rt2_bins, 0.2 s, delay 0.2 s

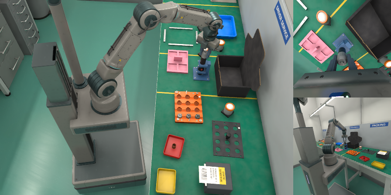R 619 160 169, 0 0 -100, 65 -76 0, 30. Base. Camera 151 -828 1229, 9 57 -82, 99 -14 0

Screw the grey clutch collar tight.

0 129 127 128 128 128 122 254 128 128 128
